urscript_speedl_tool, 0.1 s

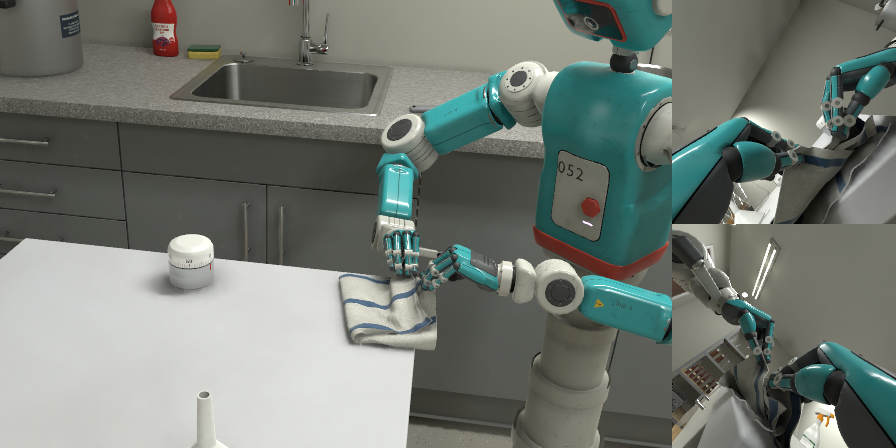R 125 496 889, 3 34 -94, 0 -94 -34, 0, tips 9 29 83, 12 33 83, 3 30 84, -8 28 81, -17 30 72. L 137 478 840, -81 57 13, 56 82 -10, 0, tips 13 -27 83, 16 -34 83, 3 -27 83, -8 -29 81, -18 -30 72. Camera 1452, 2 43 90, 100 -4 0

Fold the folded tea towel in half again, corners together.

speedl(in_tool([0.000, 0.000, 0.000, 0.00, 0.00, 0.00]), a=5) # right
rq_move(253) # right
set_thumb([-0.007, -0.097, 0.033]) # right
set_index([0.005, 0.065, 0.019]) # right
set_middle([-0.002, 0.080, 0.015]) # right
set_ring([-0.010, 0.070, 0.010]) # right
set_little([-0.020, 0.055, 0.010]) # right
speedl(in_tool([0.000, 0.000, 0.000, 0.00, 0.00, 0.00]), a=5) # left
rq_move(255) # left
set_thumb([0.000, 0.000, 0.000]) # left
set_index([0.000, 0.000, 0.000]) # left
set_middle([0.000, 0.000, 0.000]) # left
set_ring([0.000, 0.000, 0.000]) # left
set_little([0.000, 0.000, 0.000]) # left
